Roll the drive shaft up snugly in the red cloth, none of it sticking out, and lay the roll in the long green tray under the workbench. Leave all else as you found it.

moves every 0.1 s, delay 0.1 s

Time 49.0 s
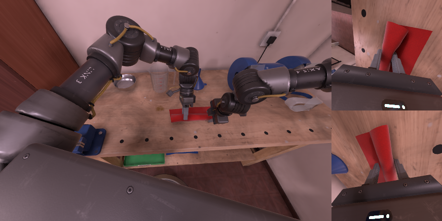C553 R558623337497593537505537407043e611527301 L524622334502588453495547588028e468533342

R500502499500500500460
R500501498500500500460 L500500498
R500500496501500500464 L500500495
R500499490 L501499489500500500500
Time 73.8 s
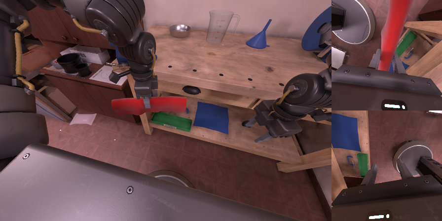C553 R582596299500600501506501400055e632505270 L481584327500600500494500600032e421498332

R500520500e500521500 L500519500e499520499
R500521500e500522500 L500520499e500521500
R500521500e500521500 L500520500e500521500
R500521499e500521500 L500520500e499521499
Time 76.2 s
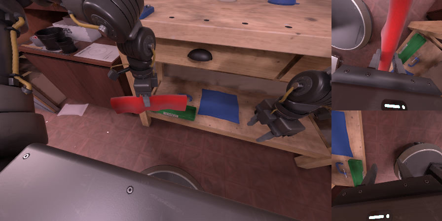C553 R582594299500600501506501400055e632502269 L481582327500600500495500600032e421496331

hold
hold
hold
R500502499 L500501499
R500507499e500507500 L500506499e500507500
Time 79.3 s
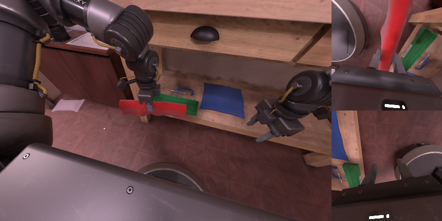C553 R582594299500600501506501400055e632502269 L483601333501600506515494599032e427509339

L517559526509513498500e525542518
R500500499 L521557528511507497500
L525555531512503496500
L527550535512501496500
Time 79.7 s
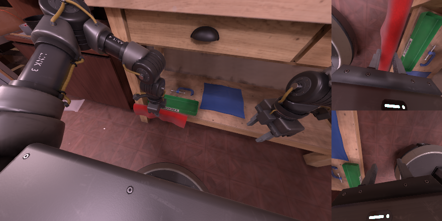C553 R582594299500600501506501400055e632503269 L492625344505598519527480594031e437527346

L527542541511500497500e521538506
L526534548509499497500e519531503
L524523553e514521501
L521513556e513514500
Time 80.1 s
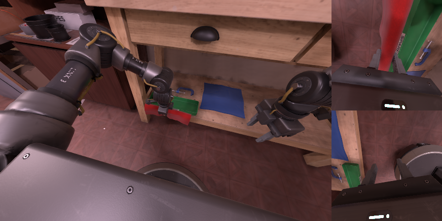C553 R582594299500600501506501400055e632502269 L502640363508595530526469591031e445540348

L519506558
L518503559
L517503557
L516503555
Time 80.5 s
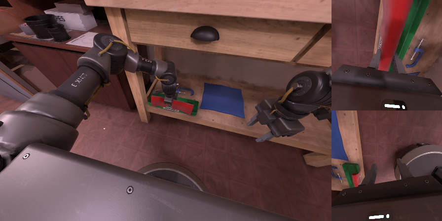C553 R582594299500600501506501400055e632502269 L509643386509595530526469591031e453546347

L512511542498500501500
L508519527495500501500
L504523512494500501500
L501523504495500501500
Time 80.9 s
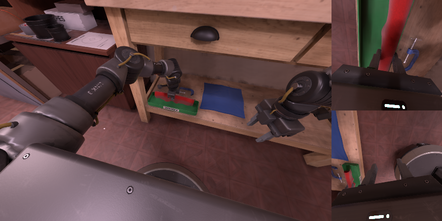C553 R582594299500600501506501400055e632502269 L512651398507597524527475593031e466556344

L499518496497500501500
L497514491
L497510489
L497510489
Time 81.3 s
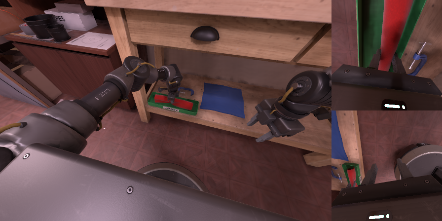C553 R582594299500600501506501400055e632502269 L512658395506597522527477594031e467561343

R500500500 L497510490
L497509491
hold
L500500498
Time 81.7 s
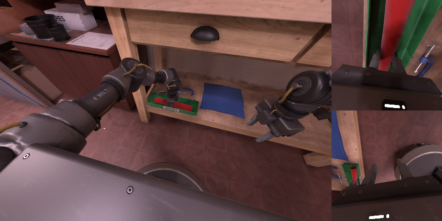C553 R582594299500600501506501400055e632503269 L511662392506597522527477594031e465563343

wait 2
L500500500
L500501500
L500503500
L500503500
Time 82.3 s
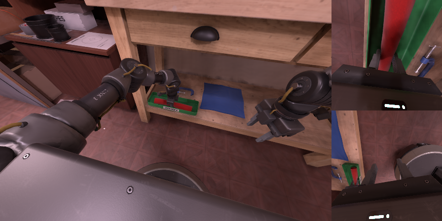C553 R582594299500600501506501400055e632503269 L511662392506597522527477594031e465563343

L500503500
L500503500
L500499500
hold
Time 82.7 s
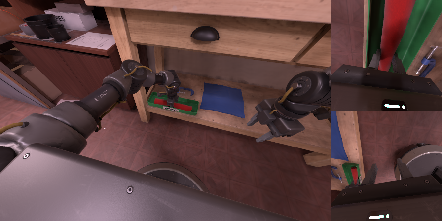C553 R582594299500600501506501400055e632503269 L511663392506597522527477594031e465564343

hold
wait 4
L499498499
L499498500500500500514
L500498500
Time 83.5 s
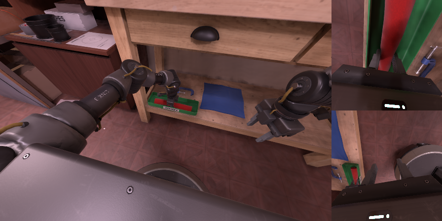C553 R582594299500600501506501400055e632503269 L511663392506597522527477594031e465564343

hold
hold
L500499500
L499493498
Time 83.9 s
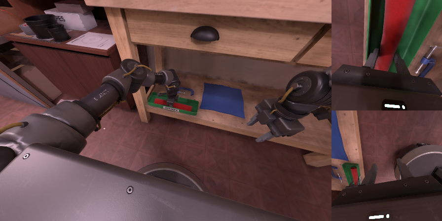C553 R582594299500600501506501400055e632503269 L511662392506597522527477594045e465563343

L499484496
L497471493
L496462488
L493462477
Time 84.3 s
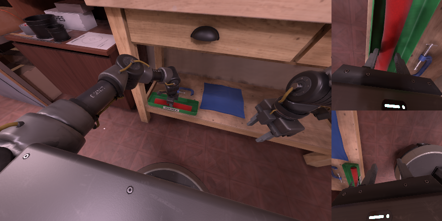C553 R582594299500600501506501400055e632503269 L510654390506597522527477594045e459555346

L491468466500500500515
Re500500500 L487478456e473476505
L485486450499500500531
L485493448
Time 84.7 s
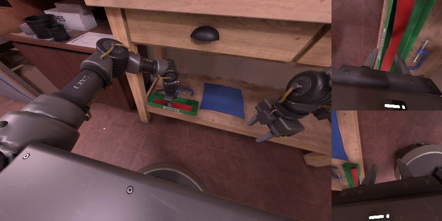C553 R582594299500600501506501400055e632503269 L506642375507597523527476593062e448545348

L486497450499500501518
L488500458
L491500469
L495501482499500500500
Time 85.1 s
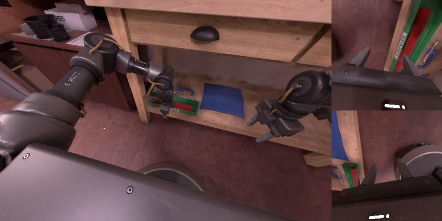C553 R582594299500600501506501400055e632503269 L501641357506597522527477593087e443545348

hold
hold
L500500500
hold
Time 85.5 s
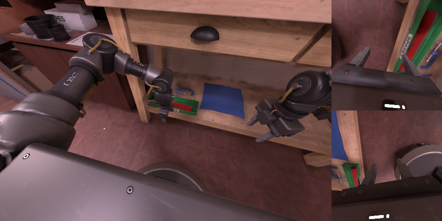C553 R582594299500600501506501400055e632503269 L500641354506597522527477594087e443545348

hold
hold
hold
hold
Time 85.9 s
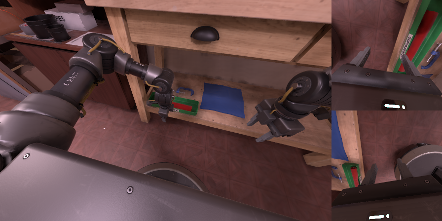C553 R582594299500600501506501400055e632503269 L500641354506597522527478594087e443545348

hold
hold
hold
hold
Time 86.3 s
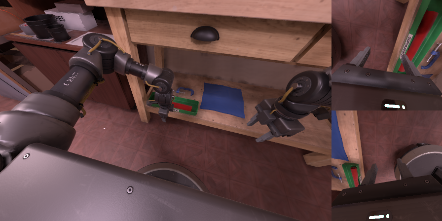C553 R582594299500600501506501400055e632503269 L500641354506597522527478594087e443545348

done
